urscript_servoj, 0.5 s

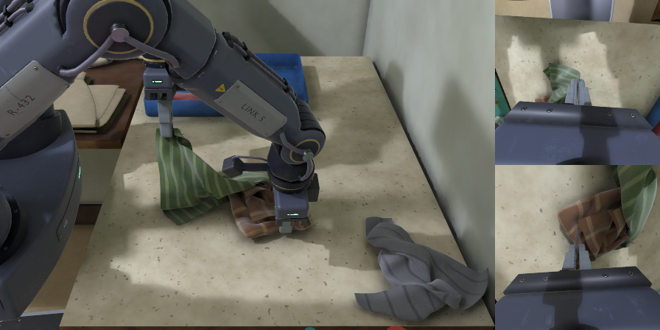R joints -8 53 -2 87 -7 38 16, 535 -83 24, 3 24 -97, 6 97 24, 6. L joints -16 23 2 125 -16 37 25, 342 92 115, -2 -18 -98, 12 98 -18, 2. Torso joints 490. Base. Camera 398 -712 611, 9 80 -59, 99 -11 0
servoj([-0.1436, 0.9318, -0.0421, 1.5240, -0.1217, 0.6698, 0.2761]) # right
rq_move(240) # right
servoj([-0.2775, 0.4052, 0.0393, 2.1776, -0.2842, 0.6517, 0.4306]) # left
rq_move(249) # left
set_torso([0.490])
set_base([0.000, 0.000, 0.0000])

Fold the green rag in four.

rq_move(242) # right
servoj([-0.0835, 0.4587, 0.0258, 2.2464, -0.2736, 0.4865, 0.2401]) # left
rq_move(247) # left
